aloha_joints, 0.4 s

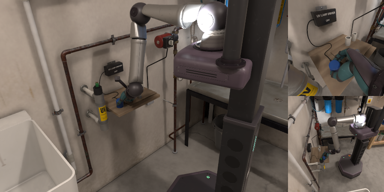R joints 4 90 19 95 36 -67 39, 561 34 35, 61 20 -76, 32 -95 0, 34, tips 15 23 124, 24 72 125, 6 72 125, -10 40 63, -21 39 56. Torso joints 857. Base. Camera -236 842 663, 54 -70 -47, -81 -58 -6
[0.062, 1.568, 0.335, 1.661, 0.633, -1.168, 0.675, 0.36, 0.015, 0.023, 0.124, 0.024, 0.072, 0.125, 0.006, 0.072, 0.125, -0.010, 0.040, 0.063, -0.021, 0.039, 0.056, 0.857, 0.000, 0.000, 0.000]

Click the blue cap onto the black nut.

[0.070, 1.445, 0.365, 1.770, 0.682, -1.176, 0.648, 0.20, 0.018, 0.056, 0.113, 0.022, 0.054, 0.121, 0.006, 0.055, 0.119, -0.010, 0.041, 0.058, -0.021, 0.039, 0.053, 0.857, 0.000, 0.000, 0.000]
